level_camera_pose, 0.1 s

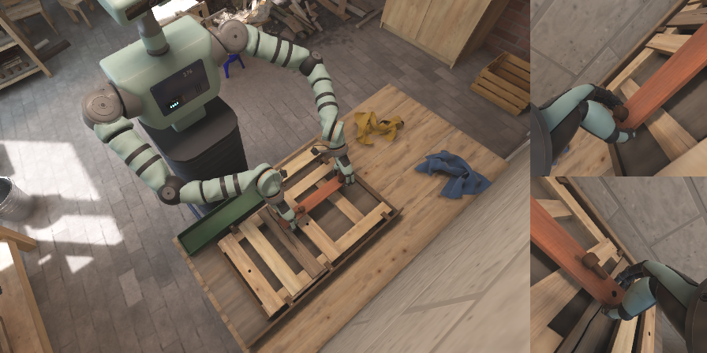R 6 968 362, -6 100 -3, 62 1 -78, 39, tips 13 14 104, 20 66 105, 5 66 105. L 214 982 526, -5 100 -4, -61 1 79, 39, tips 13 -13 105, 20 -65 105, 5 -65 105. Base. Camera 1085, -6 87 49, 100 7 0
R501742341494600497562501422039t500500500i500500500m500500500 L553745381495600496439501579039t500500500i500500500m500500500 B500500500

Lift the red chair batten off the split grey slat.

R508741348494600496562500421025t501514497i499492499m500493498 L560746388494600496439500579025t501485498i499508499m500507498
